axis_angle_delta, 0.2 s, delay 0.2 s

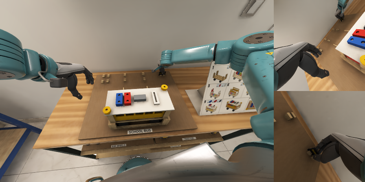R 627 -363 51, 1 -34 -94, 98 -16 7, 11, tips 15 32 124, 24 58 126, 6 59 125. L 440 108 214, 0 1 -100, -91 41 0, 63, tips 15 -7 124, 24 -86 125, 7 -86 125. Base. Head -16 50. Camera 151 -22 484, 62 -18 -77, -28 -96 0

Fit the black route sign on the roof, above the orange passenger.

right position: 0.0 0.0 -0.1; gripper: 0.0; thumb: 0.0 0.6 0.0; index: 0.0 -0.7 0.0; middle: 0.0 -0.8 0.0
left position: 0.0 0.0 0.0; gripper: 6.4; thumb: 0.0 0.0 0.0; index: 0.0 0.0 0.0; middle: 0.0 0.0 0.0
base: 0.0 0.0 0.0
head: 0.1 -0.1
